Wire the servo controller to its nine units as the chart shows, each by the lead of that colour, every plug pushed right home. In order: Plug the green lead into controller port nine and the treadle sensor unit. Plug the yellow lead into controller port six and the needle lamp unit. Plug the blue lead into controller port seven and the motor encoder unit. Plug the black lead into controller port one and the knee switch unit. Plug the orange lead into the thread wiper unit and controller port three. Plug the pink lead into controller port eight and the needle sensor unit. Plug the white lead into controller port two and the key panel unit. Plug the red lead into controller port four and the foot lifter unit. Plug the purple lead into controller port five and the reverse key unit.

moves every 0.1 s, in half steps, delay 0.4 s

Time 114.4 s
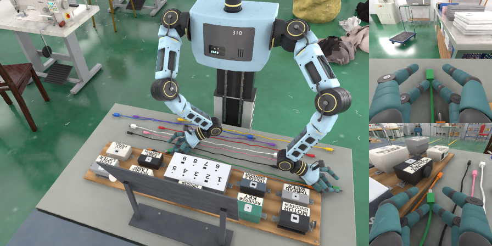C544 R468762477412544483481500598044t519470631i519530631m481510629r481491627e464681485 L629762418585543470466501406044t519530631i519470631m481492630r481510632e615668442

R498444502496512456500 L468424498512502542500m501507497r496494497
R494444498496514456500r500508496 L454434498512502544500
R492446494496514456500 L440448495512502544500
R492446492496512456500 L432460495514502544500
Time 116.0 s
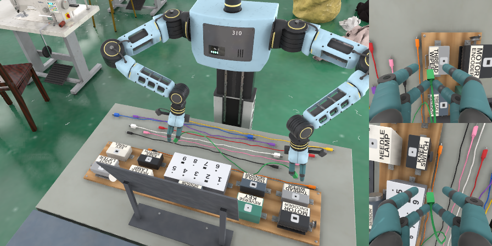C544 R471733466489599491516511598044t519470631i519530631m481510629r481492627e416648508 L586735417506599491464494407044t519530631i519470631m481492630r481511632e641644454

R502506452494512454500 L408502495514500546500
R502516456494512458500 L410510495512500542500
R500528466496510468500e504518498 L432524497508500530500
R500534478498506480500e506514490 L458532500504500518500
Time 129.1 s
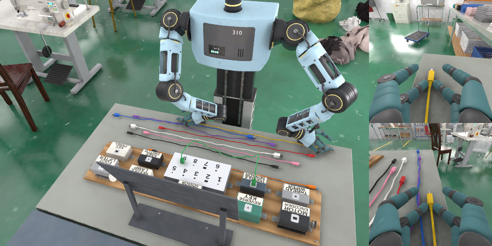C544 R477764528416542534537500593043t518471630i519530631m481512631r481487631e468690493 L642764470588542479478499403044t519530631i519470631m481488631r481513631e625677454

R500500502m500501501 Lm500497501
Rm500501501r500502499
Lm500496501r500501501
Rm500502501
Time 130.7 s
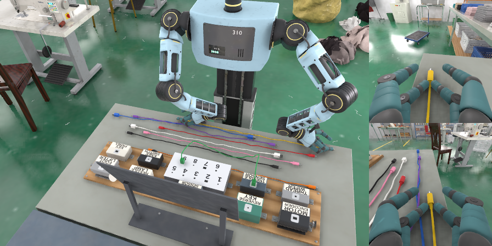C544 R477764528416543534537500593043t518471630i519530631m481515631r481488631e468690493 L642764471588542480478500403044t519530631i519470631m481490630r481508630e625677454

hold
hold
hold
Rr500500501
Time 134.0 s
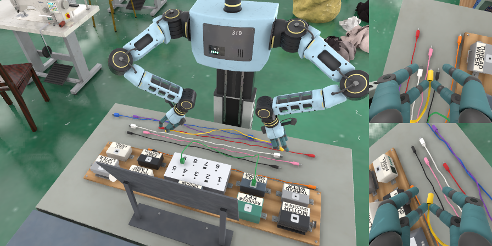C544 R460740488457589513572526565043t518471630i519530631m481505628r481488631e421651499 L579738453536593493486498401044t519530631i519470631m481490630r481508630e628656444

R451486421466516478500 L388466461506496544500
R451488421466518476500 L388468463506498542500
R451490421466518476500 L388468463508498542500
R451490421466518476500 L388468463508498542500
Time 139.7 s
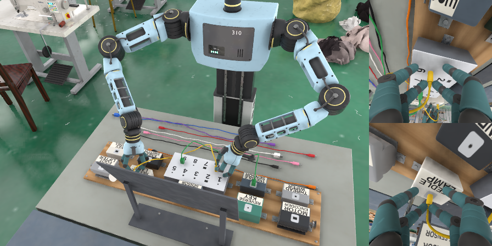C544 R430745433496591459598512518044t518471630i519530631m481504627r481487631e413651516 L518747434457590507493504400044t519530631i519470631m481484629r481514629e612667440

Lr500498502
hold
hold
hold
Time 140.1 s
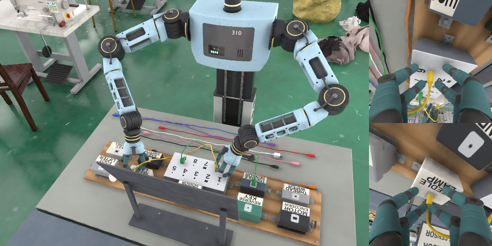C544 R430745433496591459598512518044t518471630i519530631m481504627r481487631e413651516 L518747434457590507493504400044t519530631i519470631m481484630r481515630e612667440

Rm500512503r500502501
Rm500514504
Rm500515504r500503501
Rm500510502
Rm500499500r500503500
Rm500495499r500502499
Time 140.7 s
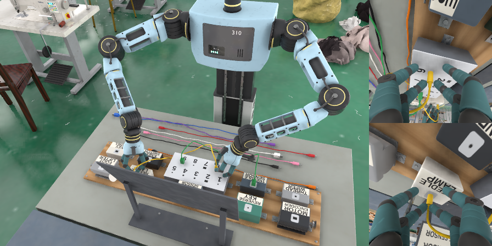C544 R430745433496591459598512518044t518471630i519530631m481510629r481487631e413650516 L518747434457590507493504400044t519530631i519470631m481486631r481514631e612667440

Rm500494498r500502498
Rm500496499r500501498
Rr500501497
Rr500500498
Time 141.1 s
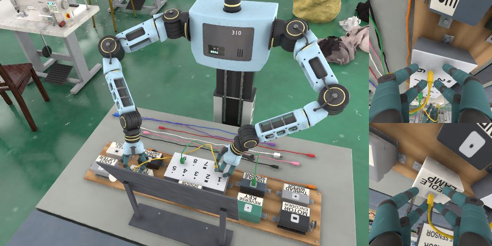C544 R430745433496591458598512518044t518471630i519530631m481516630r481488632e413650516 L518747434457590507493504400044t519530631i519470631m481486631r481514631e612667440

Rm500499500r500501499 Lm500501500
Rr500502501
Rr500503502
R502496502r500505502 L504496500
R502478508502498500500 L510480500m500501500
R504454518504496502500 L518458498500500496500
R506422528512492508500 L526432498498500488500
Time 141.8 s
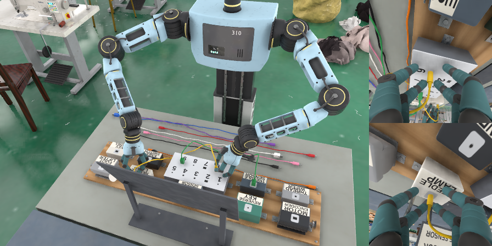C544 R430746433496591459598512518043t518471630i519530631m481511629r481487631e413651516 L518747434457590507493504400044t519530631i519470631m481486631r481514631e612667440

R506406540520490514500r500501498e488454524 L532416500498502478500
R503414550526486518500m500501501r500498499 L532418506496502468500m500499500
R499438562532484522500r500497499 L532432512494504462500
R497470572534482524500m500501501 L534454526494504460500
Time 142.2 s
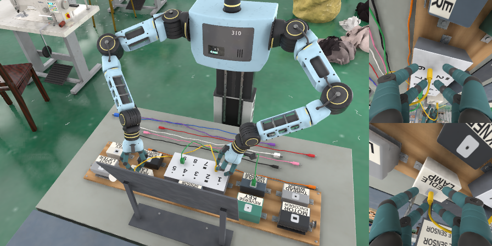C544 R430741435496592460597513519043t518471630i519530631m481511629r481490632e412649518 L520743433458591507493504400044t519530631i519470631m481487631r481514631e613665440

R495494582536480524500m500500501 L538470536494504458500
R495512588536482524500m500500501r500499500 L542488544494504458500
R495518590534482524500 L544500548494504458500
R497522590534482524500e500498496 L543512552494504458500
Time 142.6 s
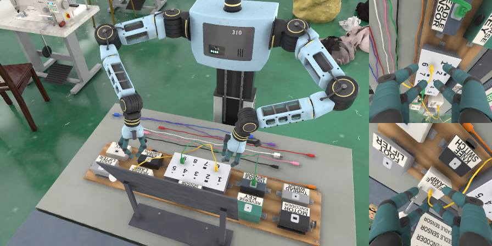C544 R430727446486596475592521532043t518471630i519530631m481512630r481489631e410641523 L527729435478598504492502400044t519530631i519470631m481486631r481514631e613657436

R497524590536482524500 L541518550494502458500e448504485
R497524588536482524500 L541524550494502458500
R497526588536482526500e502520492 L542526548494504458500
R499526588534482526500 L541528550494504458500
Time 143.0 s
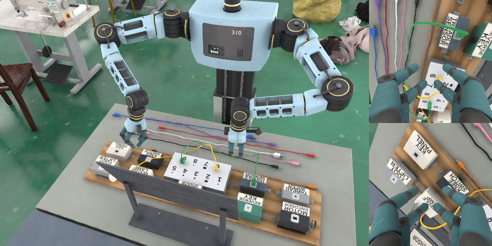C544 R428730461474596492585526546043t518471630i519530631m481512631r481488631e410641525 L535728443502600501490501401044t519530631i519470631m481486631r481514631e607656434

R499526590534482526500 L539528550494504458500
R499526590534482524500e506530490 L539530552494502458500
R499526588536482524500e508536486 L539530550494502460500
R499528588536482524500 L539530550494504460500e434526509
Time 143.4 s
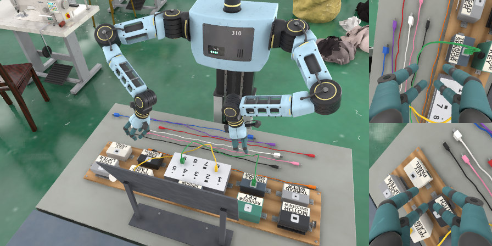C544 R427734477460591508575527561043t518471630i519530631m481512631r481488631e410643524 L542733451527596497488500401044t519530631i519470631m481486631r481514631e598658433

R499526586534482524500 L539530550494504460500e428518509
R501526586534482524500 L540530548494504460500e422514513
R501528586534482524500 L540532548494502460500e424518519
R501528586534482524500 L540532548494504460500e432530529
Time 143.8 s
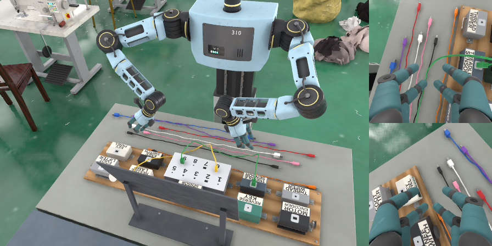C544 R427739492446581521563523574043t518471630i519530631m481512631r481488631e411649522 L549738460549587493486500401044t519530631i519470631m481486631r481514631e588664434

R501528586534482524500 L539532550494504460500
R501528588534482524500 L537532550494504462500
R503530590532482524500 L539534552494502462500
R501536596530482522500 L543542554494502464500
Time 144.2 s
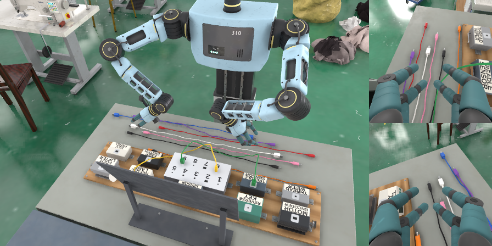C544 R426744507432567529551516584043t518471630i519530631m481512631r481488631e414655518 L557743468569571489484500401044t519530631i519470631m481486631r481514631e574667437

R501542598526484520500 L545548556494504466500
R501544582518490514500 L538550546496502476500
R501540556510496508500 L526544532498502488500
R502526528 L516528516
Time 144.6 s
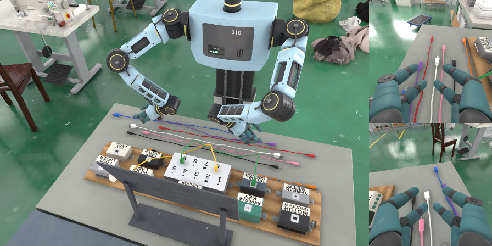C544 R426749523420550532540505591043t518471630i519530631m481512631r481488631e419665514 L564749477584552485482500402044t519530631i519470631m481486631r481514631e567677446

hold
R502502502500500498500 L504504500500500502500
hold
hold
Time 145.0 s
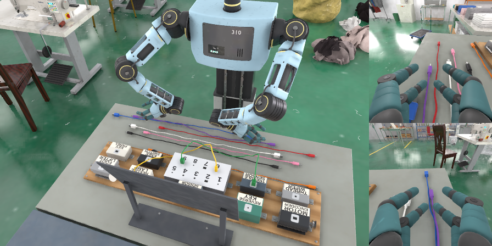C544 R425756535415542532536500593043t518471630i519530631m481512631r481488631e424674514 L569756483589542483481500402044t519530631i519470631m481486631r481514631e564684454

Rm500506500r500494500
hold
L502500502
hold
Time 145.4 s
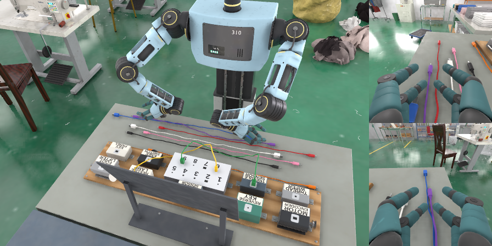C544 R425757535415542532536500593043t518471630i519530631m481512631r481488631e424674514 L569757483589542483481500402044t519530631i519470631m481486631r481514631e564685454

hold
hold
hold
hold
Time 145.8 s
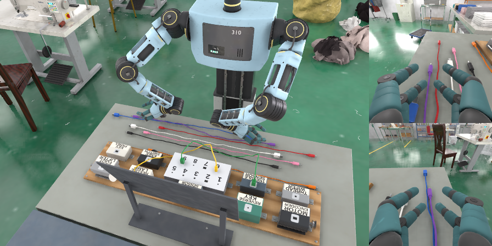C544 R425757535416543532536500593043t518471630i519530631m481518631r481482631e424674514 L569757483589542483481500402044t519530631i519470631m481486631r481514631e564685454

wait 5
R482500508500494500500 L536508498500510500500
R460504518500490500500 L566520497498520500500
R444506523500486500500 L568528495498518500500
R442508525500486502500e482488528 L544532496
R452516520e488496526 L520526498500504500500
R464526514500494500500e496508526 L508520500
R480528508e502512520 L502512500
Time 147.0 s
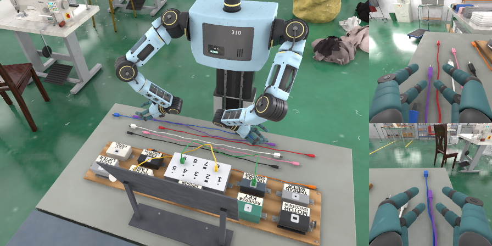C544 R422757536415543530533500594043t518471630i519530631m481518631r481482631e423673515 L574758482588542478476500403044t519530631i519470631m481486631r481514631e566685454

R492522504e504512516 L502506500
hold
R504504500498500500500 Lm500501500r500499500
hold
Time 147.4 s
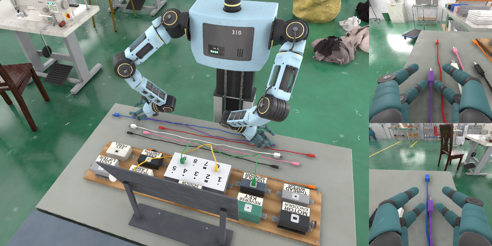C544 R412761539413542525527500596043t518471630i519530631m481518631r481482631e421673521 L579763482587542474471500404044t519530631i519470631m481486631r481514631e568687455

hold
Lm500502501r500498500
Lm500509499r500491499
Lm500516493r500483493
